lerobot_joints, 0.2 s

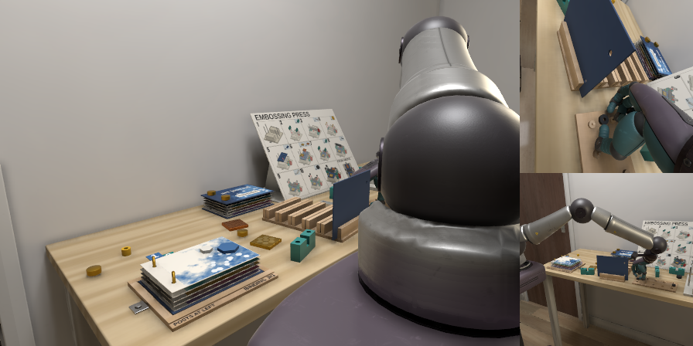R joints 67 68 4 49 30 82 -124, 392 -482 12, 0 0 -100, 64 77 0, 12, tips 17 28 107, 18 66 107, 6 44 75, -10 40 66, -21 39 60. Torso joints 626. Base. Camera -23 296 298, 71 -67 -21, -69 -72 -3
{"j1.pos": 66.6, "j2.pos": 67.7, "j3.pos": 4.1, "j4.pos": 48.6, "j5.pos": 29.7, "j6.pos": 82.2, "j7.pos": -124.1, "grip.pos": 12, "thumb_x.pos": 17.1, "thumb_y.pos": 28.0, "thumb_z.pos": 106.7, "index_x.pos": 17.6, "index_y.pos": 65.9, "index_z.pos": 107.4, "middle_x.pos": 6.3, "middle_y.pos": 43.5, "middle_z.pos": 74.7, "ring_x.pos": -10.0, "ring_y.pos": 40.2, "ring_z.pos": 65.9, "little_x.pos": -20.8, "little_y.pos": 38.7, "little_z.pos": 59.6, "t1.pos": 626.2, "forward.pos": 0.0, "left.pos": 0.0, "turn_left.pos": 0.0}

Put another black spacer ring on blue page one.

{"j1.pos": 66.6, "j2.pos": 68.4, "j3.pos": 4.1, "j4.pos": 48.3, "j5.pos": 29.7, "j6.pos": 81.8, "j7.pos": -124.4, "grip.pos": 13, "thumb_x.pos": 17.2, "thumb_y.pos": 28.0, "thumb_z.pos": 106.7, "index_x.pos": 17.5, "index_y.pos": 65.9, "index_z.pos": 107.4, "middle_x.pos": 6.2, "middle_y.pos": 44.3, "middle_z.pos": 74.3, "ring_x.pos": -10.0, "ring_y.pos": 40.2, "ring_z.pos": 65.9, "little_x.pos": -20.7, "little_y.pos": 38.9, "little_z.pos": 59.1, "t1.pos": 626.2, "forward.pos": -0.1, "left.pos": -0.2, "turn_left.pos": 0.0}
